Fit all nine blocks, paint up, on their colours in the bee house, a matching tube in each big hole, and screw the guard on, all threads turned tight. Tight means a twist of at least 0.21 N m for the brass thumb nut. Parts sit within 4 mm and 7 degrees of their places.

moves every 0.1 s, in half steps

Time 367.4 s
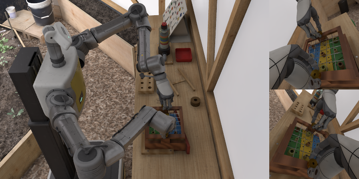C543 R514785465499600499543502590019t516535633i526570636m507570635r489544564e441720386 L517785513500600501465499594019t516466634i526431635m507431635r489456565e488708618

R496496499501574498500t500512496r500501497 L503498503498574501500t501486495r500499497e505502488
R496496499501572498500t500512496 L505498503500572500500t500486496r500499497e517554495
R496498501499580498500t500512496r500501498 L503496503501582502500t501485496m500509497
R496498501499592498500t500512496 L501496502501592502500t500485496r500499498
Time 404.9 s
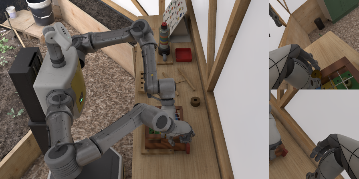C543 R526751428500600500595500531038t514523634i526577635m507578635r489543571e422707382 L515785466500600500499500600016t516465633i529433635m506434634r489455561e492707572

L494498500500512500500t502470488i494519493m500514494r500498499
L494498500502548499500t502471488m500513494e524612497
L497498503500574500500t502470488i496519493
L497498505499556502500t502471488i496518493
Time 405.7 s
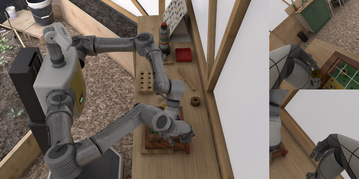C543 R526751428500600499595500531038t514523634i526577635m507578635r489543571e422707382 L515785466500600500536500593017t516466633i526431636m505434634r489453560e495725570

Lt500494499i499504499m501502499
Lt500501500i500499500m500499500
hold
Lt500501500m500499500
Li500500499
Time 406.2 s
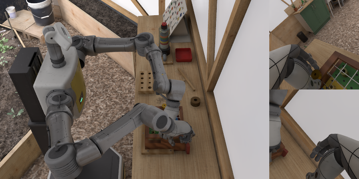C543 R526751428500600499595500531038t514523634i526577635m507578635r489543571e422707382 L515785466500600500536500593021t516468634i526429636m504433635r489453560e495725570

Lt500503500i500497500m500497500
L497498503t499507500i500493500m501492500r500502504
Lt498510500i500491500m502488500r500501505
Lt498511500i500490499m502486500r500501506
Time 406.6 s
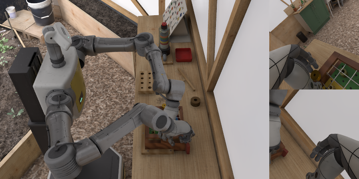C543 R525751428500600499595500531038t514523634i526577635m507578635r489543571e422707382 L514785466500600500537500593038t514476634i526422636m505422635r489454564e495725570

Lt498510500i500490499m502489500r500501506
Lt499509500i500491500m501492500
Lr500502504
hold
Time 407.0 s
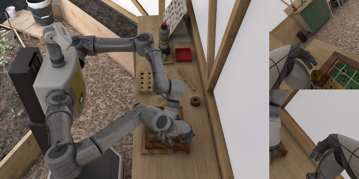C543 R526751428500600499595500531038t514523634i526577635m507578635r489543571e422707382 L515785466500600500537500593059t513487634i526412635m507412635r489457571e495725570

hold
Lr500500501
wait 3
L497496503
L497490503
L498470501
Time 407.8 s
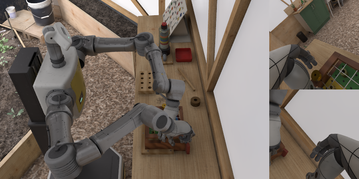C543 R526751428500600499595500531038t514523634i526577635m507578635r489543571e422707382 L515784466500600500537500593059t512487634i526411635m507411635r489457571e495725570

L497446503
L493422512500498500500
L487412529500492500500
L481414556500484500500e496438566
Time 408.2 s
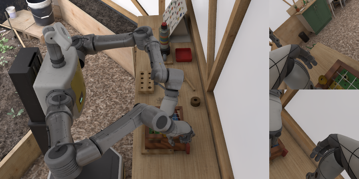C543 R526751428500600500595500531038t514523634i526577635m507578635r489543571e422707382 L513768470500600500533500594059t512487634i526411635m507411635r489457571e494717573

L474424578500476500500e492432590
L471430587500474500500e486434598
L471440581501476502500e480442589
L478454562501482502500
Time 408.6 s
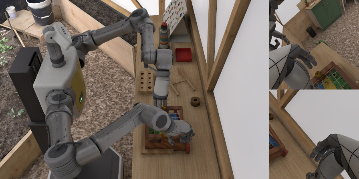C543 R526750429500600499595500531038t514523634i526577635m507578635r489543571e422707382 L508755486501600500516500599059t512487634i526411635m507411635r489457571e491703593

L485470542501486502500
L491484521
hold
hold
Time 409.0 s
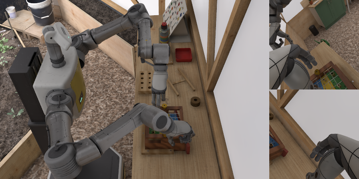C543 R526751428500600500595500531038t514523634i526577635m507578635r489543571e422707382 L507752490500600500512500599059t512487634i526411635m507411635r489457571e489699600

hold
hold
hold
hold
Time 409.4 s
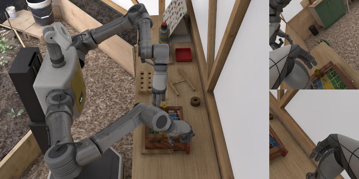C543 R526751428500600499595500531038t514523634i526577635m507578635r489543571e422707382 L507752490500600500512500599059t512487634i526411635m507411635r489457571e489699599

hold
hold
hold
